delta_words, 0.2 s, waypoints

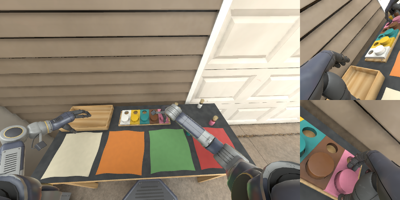R 103 627 433, 0 100 0, -3 0 100, 62, tips 15 8 124, 23 85 126, 6 85 126, -10 41 65, -21 39 59. L -401 520 313, 26 91 33, -56 42 -72, 96, tips 15 12 123, 21 -106 124, 4 -106 125, -13 -107 122, -28 -104 102. Base. Camera 673, 0 72 70, 100 0 0

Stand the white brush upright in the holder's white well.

R up 4 open 1t500500500i500500500m500501500r500499499l500500500 L right 0 B500500500
